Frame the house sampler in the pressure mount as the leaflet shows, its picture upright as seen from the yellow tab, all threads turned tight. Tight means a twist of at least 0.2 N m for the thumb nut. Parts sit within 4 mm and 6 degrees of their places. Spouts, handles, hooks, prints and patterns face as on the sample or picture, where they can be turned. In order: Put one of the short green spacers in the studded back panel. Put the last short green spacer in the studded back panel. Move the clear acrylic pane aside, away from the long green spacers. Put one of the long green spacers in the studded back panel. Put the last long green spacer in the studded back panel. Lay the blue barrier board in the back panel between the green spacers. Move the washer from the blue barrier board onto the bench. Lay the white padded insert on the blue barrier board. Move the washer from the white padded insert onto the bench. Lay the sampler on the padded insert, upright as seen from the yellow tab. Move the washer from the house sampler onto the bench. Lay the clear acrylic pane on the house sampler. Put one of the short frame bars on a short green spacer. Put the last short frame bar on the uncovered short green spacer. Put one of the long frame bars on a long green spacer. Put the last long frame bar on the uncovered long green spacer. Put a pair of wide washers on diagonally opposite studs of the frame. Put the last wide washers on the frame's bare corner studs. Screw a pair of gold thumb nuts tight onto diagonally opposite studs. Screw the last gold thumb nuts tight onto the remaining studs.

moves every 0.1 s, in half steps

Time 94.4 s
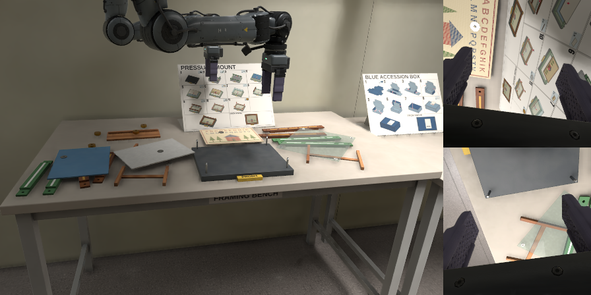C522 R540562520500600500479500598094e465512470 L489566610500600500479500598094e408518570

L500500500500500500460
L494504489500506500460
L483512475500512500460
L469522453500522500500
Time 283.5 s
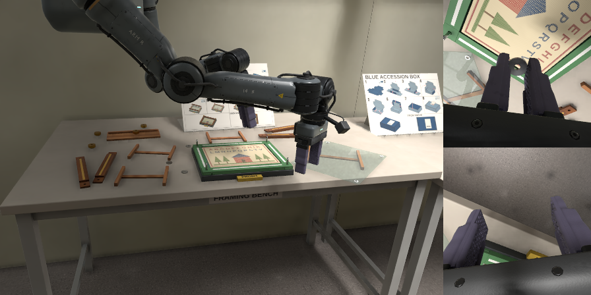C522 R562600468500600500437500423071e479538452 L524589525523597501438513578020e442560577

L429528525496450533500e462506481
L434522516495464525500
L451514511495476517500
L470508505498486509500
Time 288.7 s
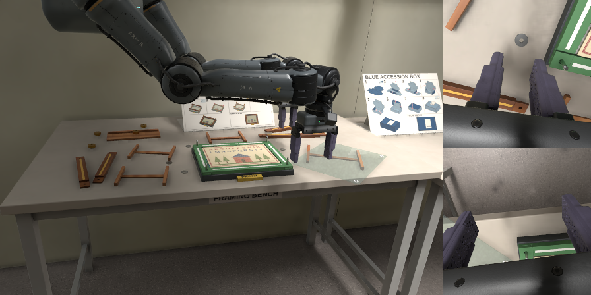C522 R564593469499600501403499478094e478539456 L563597555500600500402500478033e473548568

R511474502500566500500 L520460500500564500540
R511476502500566500500 L520470500500566500540
R511476502500566498500 L520470500500566500539
R513474504500566498500 L522470500500566500500
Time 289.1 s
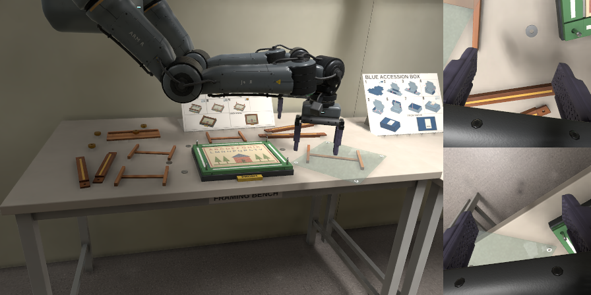C522 R566587469500600501404500529094e477539458 L567590555501600500404501529091e477545568

R515476505500566498500 L524472500500566500500
R519474505501566496500 L526472499500566498500
R519474503503566495500 L528470499499566496500
R519476503503566495500 L530470497499566494500
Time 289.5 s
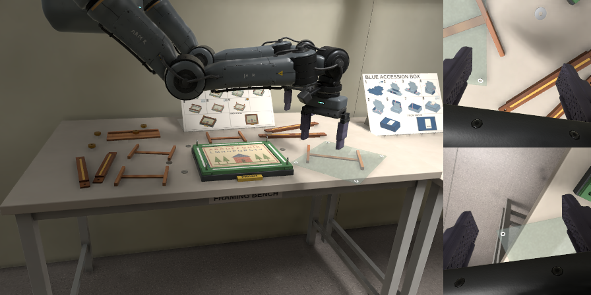C522 R570582470504600502432501573094e479537459 L573583555502600499432502573094e482541567

R519476503503566495500 L531470494499566492500
R518474501503566495500 L531470494501566494500
R518474501503564495500 L530470495501566494500
R518476499503564495500 L528470495499564494500e530468499
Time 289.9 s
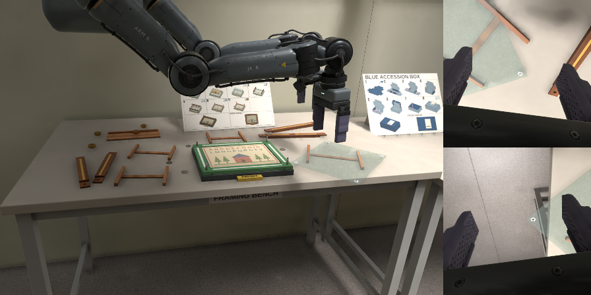C522 R574577471507600501470501595094e481535459 L579577554506600497471504596094e488536566

R516478499503562495500 L526472495499560496500e531466500
R512482500502548498500 L520478496501546496500e522474500
R508488499502532500500 L513486496502532498500e514484501
R504494499500516500500 L506494499500516498500e508492501
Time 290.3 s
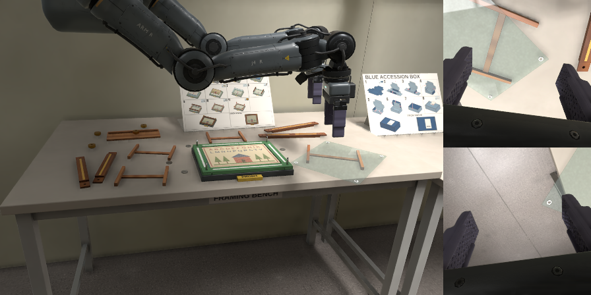C522 R577572470510600500509499600094e483533459 L584572553508600495509504600094e493530566

hold
L500500500500500500500
hold
B499500501
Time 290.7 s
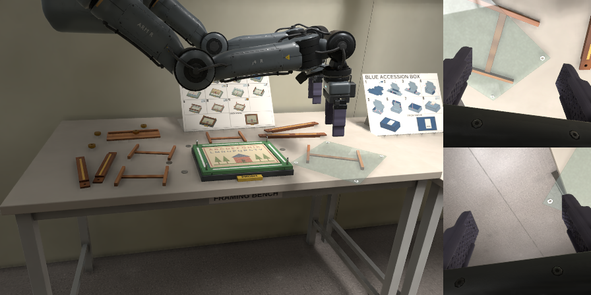C522 R577572471510600499510500600094e484532459 L584572553508600495510504599094e494529566

B495499511
B488499524
B483498532
B485499527
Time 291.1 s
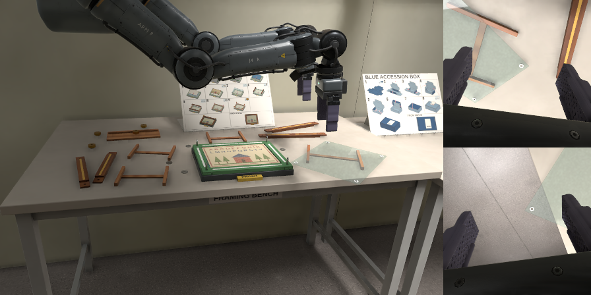C522 R574573483509600500502500600094e482532463 L575573565508600496502504600094e486529571

B493499513
hold
hold
hold
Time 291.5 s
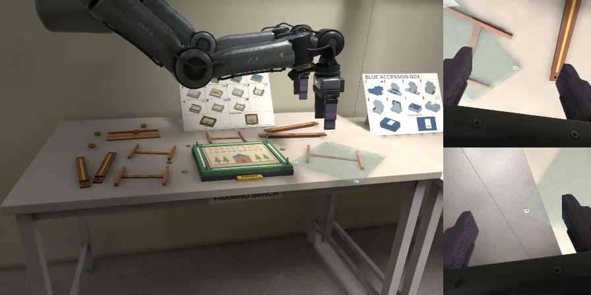C522 R574572484510600500501500600094e482532465 L574572566508600495501504600094e482529572

hold
hold
hold
R500502500 L500502500
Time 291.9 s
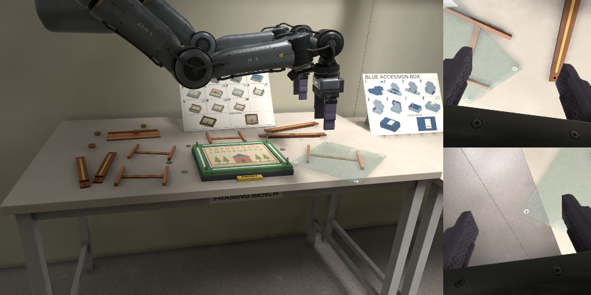C522 R574572484510600500501500600094e482532465 L574572566508600496501504600094e483529572

R500510500e500510500 L500510500e500510500
R500524500e500524500 L500524500e500524500
R498536500e500536500 L498536500e500536500
R498546500e498542500 L498546500e498542502
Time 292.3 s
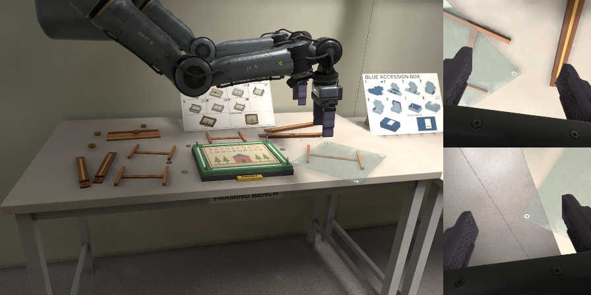C522 R574579484510600500501500600094e482537465 L574579567508600496501504600094e482534572

R500550500e498542500 L500550500e498542502
R500544500e500540500 L500544500e500540502
R500540500e500540500 L500540500e500540500
R502536500e500538500 L500538500e500540500
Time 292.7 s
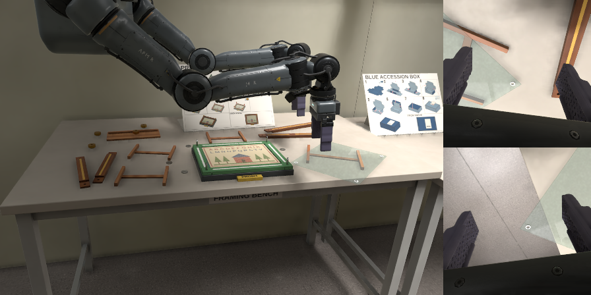C522 R574589484510600500501500600094e481546465 L574589567508600496501504600094e482543573

R500538500e500538500 L500538500e500538500
R500536500e500538500 L500536500e500538500
R500538500e500538500 L500538500e500538500
R500534500e502538500 L500534500e500538498
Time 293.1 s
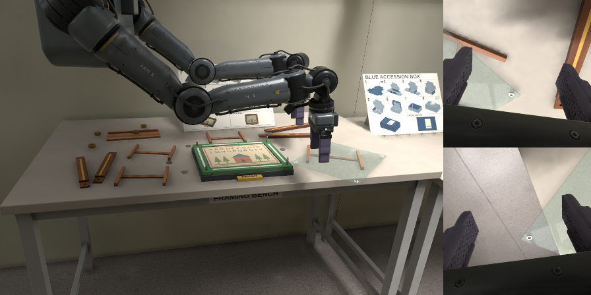C522 R574598484510600500501500600094e481555465 L574598567508600496501504600094e482552573

R500524500e502536500 L500524500e501536496
L500510500
hold
R502500500
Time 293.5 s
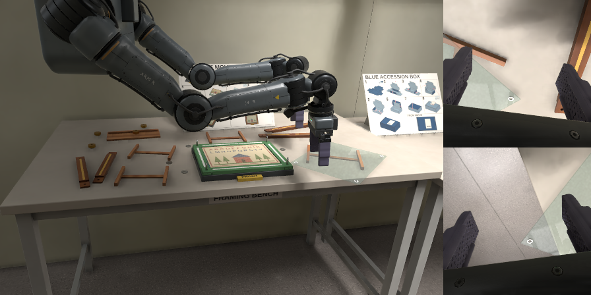C522 R574599484510600500501500600094e482560465 L574599567508600496501504600094e482557572

hold
hold
R523508504503500485500 L526508497497498486500
R554516508506502468500 L556516494494496469500
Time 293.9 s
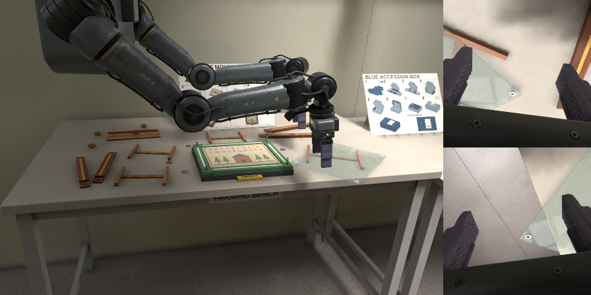C522 R578601484518598502501498600094e481560465 L578601566516599494500506600094e482557573

R582524515507504452500 L584524491493496450500
R605530519511504437500 L606530489490494437500
R613530516512504433500 L612530488488494433500
R604528515510506435500 L606528489488494435500
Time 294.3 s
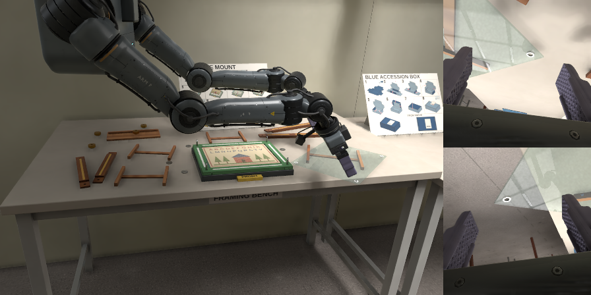C522 R600607488559581508502489599094e479562468 L601607564558581489500513599094e480559580

R573534511508504454500 L576536494493496452500
R538542505505502475500 L540544497497498472500
R515536503504500487500 L516538497499498486500
R503524506 L503526495
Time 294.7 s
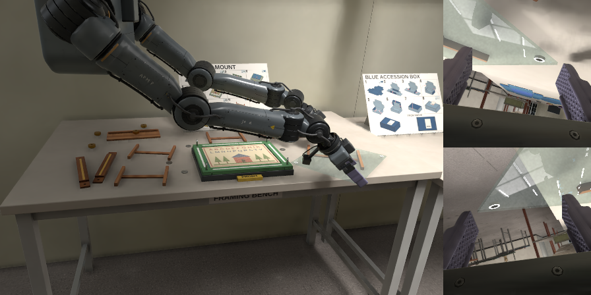C522 R608615490572569510501485599094e481559469 L609615563572569489501515599094e482558579

R501510508 L501512492
R502502512 L502502487
R501500514 L502500487
R500502512 L500502488
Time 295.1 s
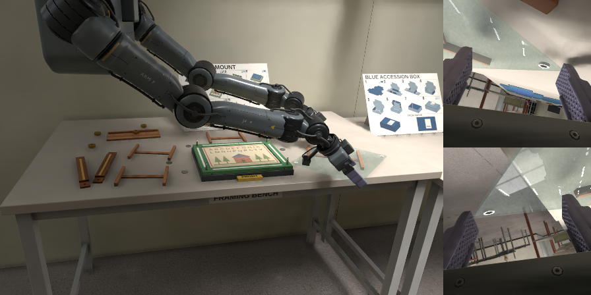C522 R608616491572569509501485599094e482558469 L609616561572569490500514599094e482557578

R498500513 L498500488
R498500513 L498500488498502500500
hold
hold
R498496513 L500496488
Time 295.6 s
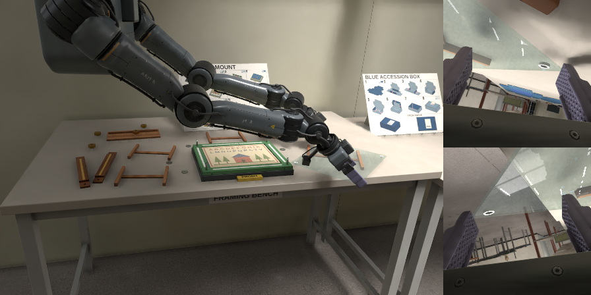C522 R608616491572569508502486599094e482558470 L609616561572569490500514599094e482557578

R498486513e501486504 L500486488e502486498
R500470512e501466504 L500470488e502468498
R503454514502498500500e501458504 L502454489e500460498
R503444514e497460505 L502446487e498462500
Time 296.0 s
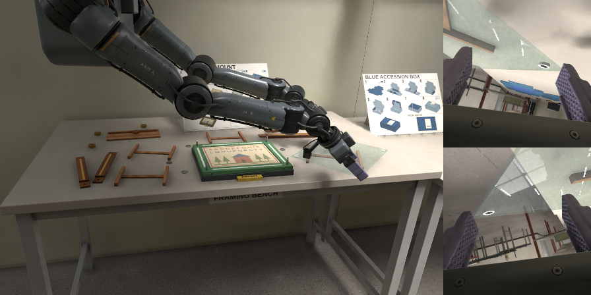C522 R608608491572569508502486599094e482552470 L609608561572569490500514599094e482552578

R498448513e497462505 L500450488e498462500
R498454513e498460502 L500454488e500460498
R500458512e500458502 L500458488e499460496
R500458512e500458502 L500458488e499460496
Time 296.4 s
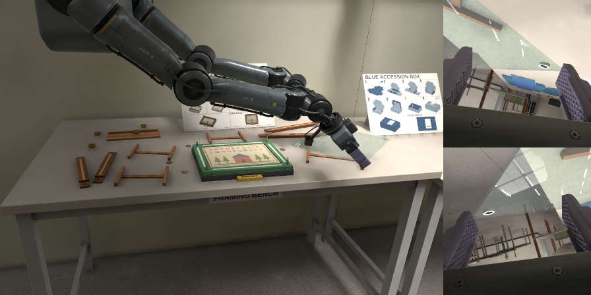C522 R608598491572569508502486599094e481544470 L609598561572569490500514599094e482543578

R500456512e499458504 L500458488e500458498
R499458514e501458504 L500458488e502458498
R501460514e500458502 L500460490e501458496
R500468512e502456502 L500468488e503456493
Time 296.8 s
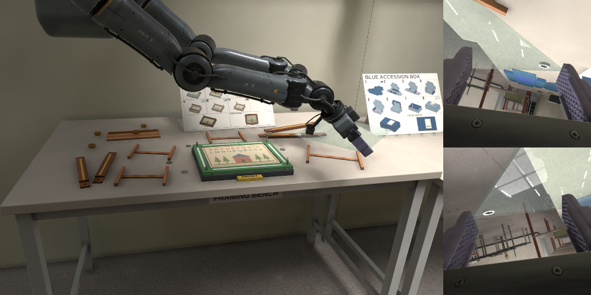C522 R608590491572569508502486599094e482534470 L609590561572569490500514599094e482534578

R500482512e503468504 L500484488e503468495
L500494488
hold
hold
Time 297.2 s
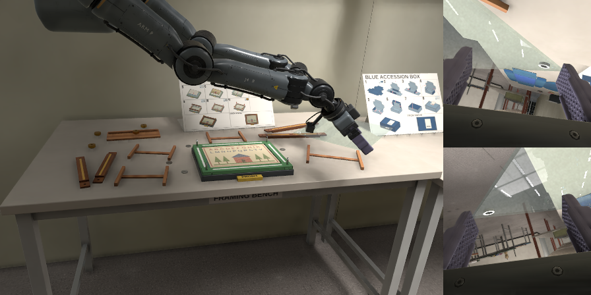C522 R608589491572569508502486599094e482530470 L608589561572569490500514599094e482530578

hold
hold
Re502502487
Re503504473
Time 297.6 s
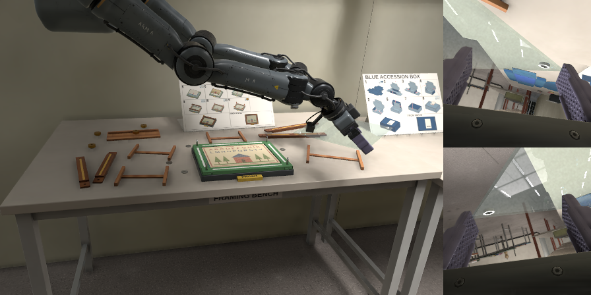C522 R608589492572569508502486599094e482531469 L609589561572569491500514599094e482530578

Re506502468
Re509498470
Re509494472
Re511492472
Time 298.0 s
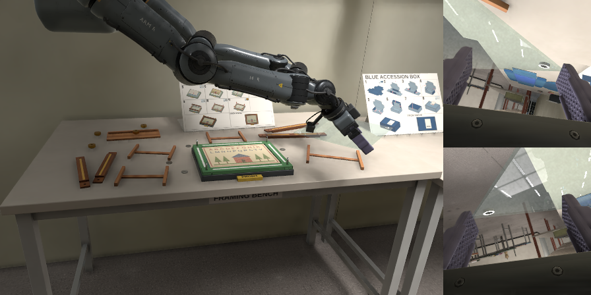C522 R608589491572569508502486599094e484530462 L609589561572569490500514599094e482530578

Re513488473
Re514486475
Re514484477
Re514480479
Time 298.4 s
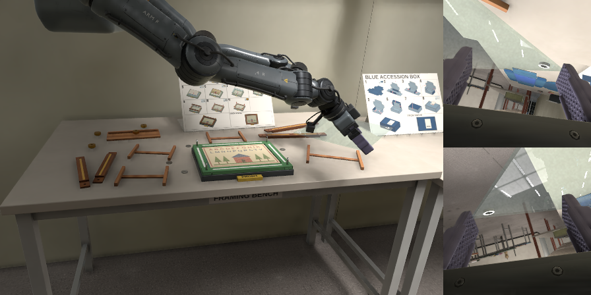C522 R608589491572569508502486599094e487527456 L609589561572569490500514599094e482530578

Re517478483
Re518476485
Re516476487
Re517474491
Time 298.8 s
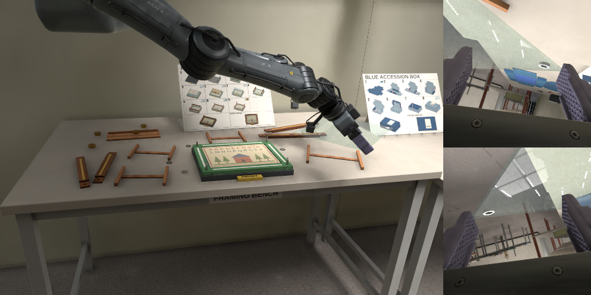C522 R608589491572569508502486599094e490523452 L609589561572569490500514599094e482530578

R496496513e514478489 L500498488
R478498512502502500500e498502468 L487500486498506500500
R455502510502506500500e480524449 L473502485498510500500
R437504512502506500500 L463506486498512500500
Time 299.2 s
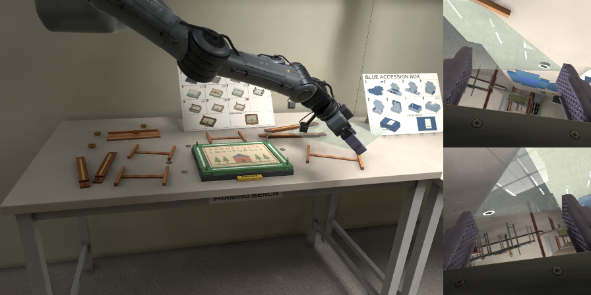C522 R603589491572569505505487599094e490523444 L606589561571569489503514599094e479534580

R435504512504508499500 L463504485498514498500
R437502512504510499500 L463504485498514498500
R437502512504508499500 L463504485498514500500
R435504512502508500500 L462504483496514501500
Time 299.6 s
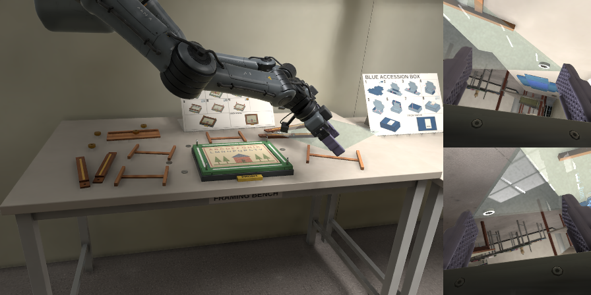C522 R587591490572569499514487598094e483529434 L597591560570569482512514598094e471540583

R435504512502510500500 L462504483496514501500
R435502512504510499500e477514474 L460506483498514500500
R437502512504508499500e479510473 L460504481498514498500
R437502510502508500500e480512477 L460504481498514498500
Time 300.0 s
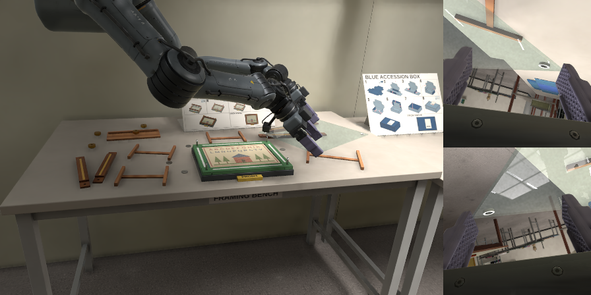C522 R573592490572569493523487597094e477533427 L588592558568569476520514597094e464545586

R435504512504510499500e480512481 L460506481498514500500
R437504514504510499500 L460506483496514501500
R437502514502508500500 L460504481496514501500
R437502514502508500500 L458504479498514500500
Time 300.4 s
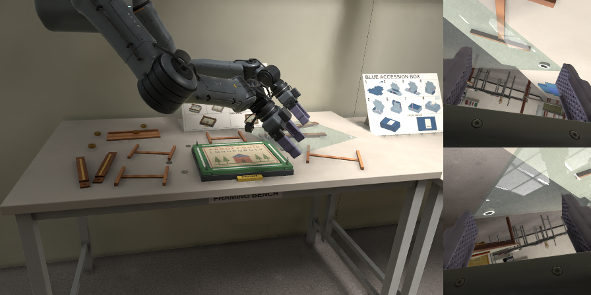C522 R559593490571569486531487594094e473535423 L580593557566569470528514595094e458549589

R437502512504510497500 L458506479498516500500
R437502512504510497500 L458508479496516501500
R437502514504510499500 L458506479496514501500
R437502514504510499500 L458506479498514500500
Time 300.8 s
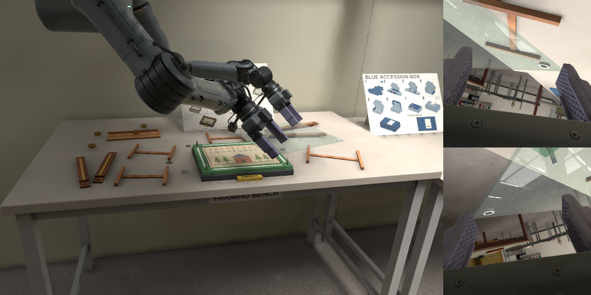C522 R544595490570569480539487591094e473534421 L571594555563569464537514592094e452552591

R437502514504508499500 L456506480498514500500
R441502513504508499500 L456506480496514503500
R441502513504510497500 L455506478496514503500
R439502513502510498500 L457506477498514500500
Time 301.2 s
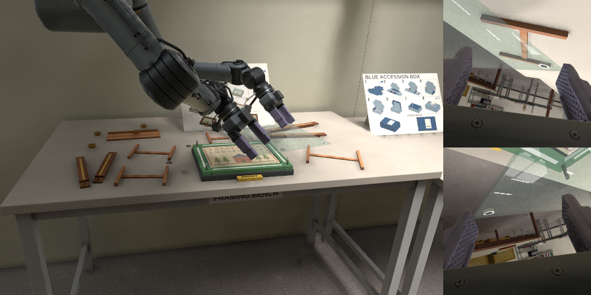C522 R530596491568569474546487588094e475532421 L563596553560569460544514589094e446554593

R439502513502510500500 L453508478498516500500
R439504513504510499500e508498511 L453508478496516503500
R441502513504510497500e508500513 L453508478496514503500
R441502513504510497500e510500519 L453506478496514501500
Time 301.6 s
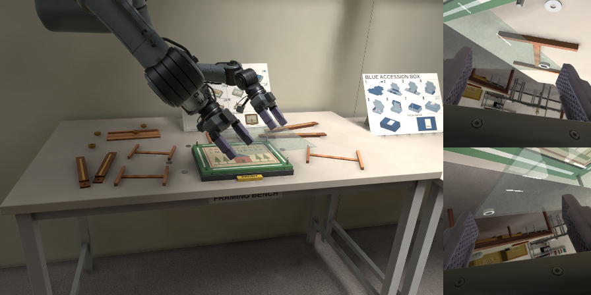C522 R516598491566569468554487583094e477531423 L554597551556569454552514584094e440555595

R440502515504510499500 L451506478496516501500
R442502515504510499500 L451508478498516502500
R444502514504510497500 L453508476498514502500
R449502511504508497500 L455506478496512503500
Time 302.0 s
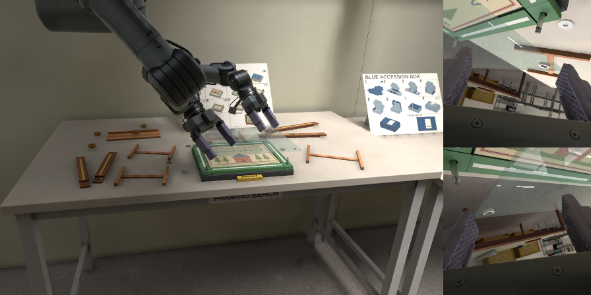C522 R502599493563569463560487579094e478533427 L545598548552569450559513580094e435556597

R457502512504508499500 L460506479496512503500
R477500510 L474504482
R496498509502500498500 L487502486
R505496507
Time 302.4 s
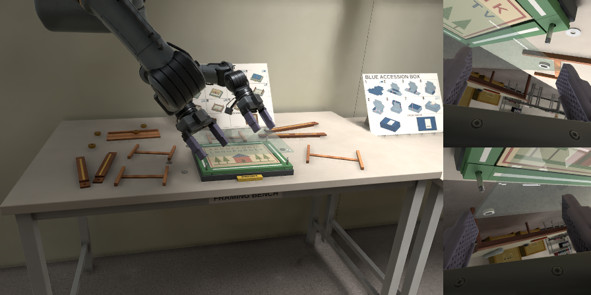C522 R497599493561569461563487577094e477534430 L542599547551569448561514578094e432556598

hold
hold
R505510507 L492516487496504501500
R505522507 L494528487
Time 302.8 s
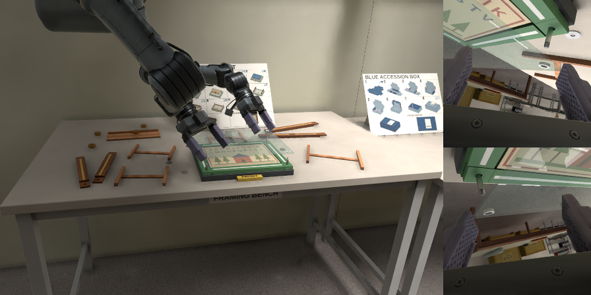C522 R497601493561569461563487577094e477534430 L542601547551569448562514578094e432556598

R503522506502500498500 L492528487
R505518507 L492522487
R507514507 L494518489
R505510507 L492516489
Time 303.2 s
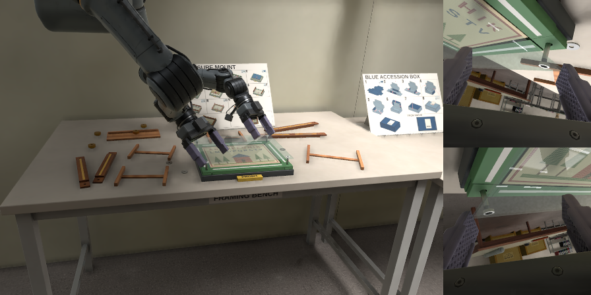C522 R497606493561568460563488576094e476536431 L542605547551568447562514577094e432557597

R505506507 L492510489496504503500
hold
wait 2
R505496507
hold
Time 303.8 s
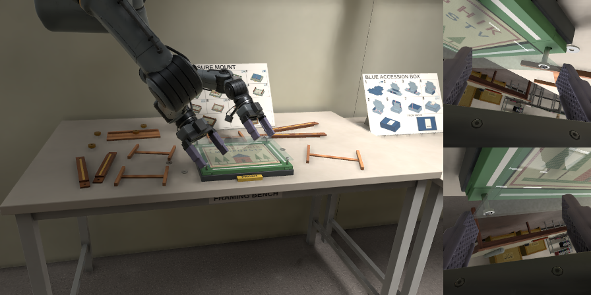C522 R497606493561568460563487576094e476536432 L542606547550568447562515577094e432557597

R505498507 L492504489498502502500
R505502507 L492506489
R505506507 L490510490
R505506507 L490514490
